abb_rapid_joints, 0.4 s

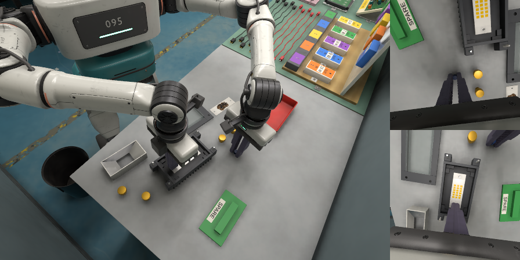R joints 107 7 -103 64 -71 88 -45, 537 -27 52, 1 0 -100, 99 16 1, 0. L joints 105 22 -109 64 -72 84 -43, 583 174 16, 0 0 -100, -99 -16 -1, 12. Torso joints 202. Base. Camera 763 -142 613, -43 34 -84, 53 85 7
T_ROB_R: MoveAbsJ [106.9,7.2,-102.8,64.2,-70.6,87.8,-44.6], vmax, fine, tool0;
T_ROB_R: g_MoveTo 0.0;
T_ROB_L: MoveAbsJ [105.0,22.5,-109.3,63.6,-71.7,84.4,-43.1], vmax, fine, tool0;
T_ROB_L: g_MoveTo 11.9;
Set_torso [202.2];
Set_base [0.0,0.0,0.0];

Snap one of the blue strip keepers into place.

T_ROB_R: MoveAbsJ [106.1,7.0,-103.1,63.9,-70.8,87.5,-44.9], vmax, fine, tool0;
T_ROB_L: MoveAbsJ [105.1,22.2,-109.2,63.0,-71.5,84.9,-43.5], vmax, fine, tool0;
T_ROB_L: g_MoveTo 0.0;
Set_torso [201.2];
Set_base [0.1,0.0,0.0];
